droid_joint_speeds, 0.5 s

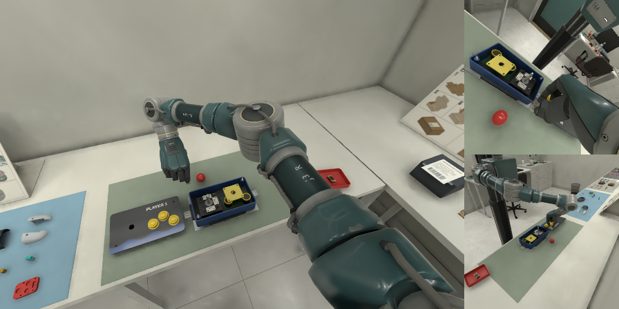R joints 86 7 -101 46 -62 109 39, 550 -25 98, -3 0 -100, -100 -3 3, 2, tips 15 35 125, 16 60 126, 7 44 68, -10 41 61, -21 40 55. Torso joints 687. Base. Head -20 46. Camera 131 -29 607, 65 -24 -72, -34 -94 0

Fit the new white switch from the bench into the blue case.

[0.08, 0.25, 0.05, 0.51, 0.08, -0.06, 0.28, 1.00, 0.000, 0.000, 0.000, 0.000, 0.000, 0.000, 0.000, 0.000, 0.000, 0.000, 0.000, 0.000, 0.000, 0.000, 0.000, 0.000, 0.000, -0.001, 0.001, 0.00, 0.00]
